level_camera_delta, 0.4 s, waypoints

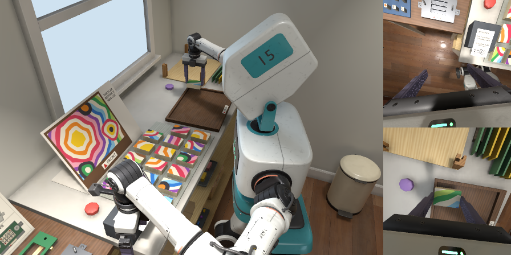R 23 867 1563, 2 100 5, 95 0 -30, 81. L -142 752 467, 0 100 0, 7 0 100, 128. Base. Camera 1805, 0 61 79, 100 -1 0

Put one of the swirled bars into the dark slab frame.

R503501506501502499490 L500500500 B500500501
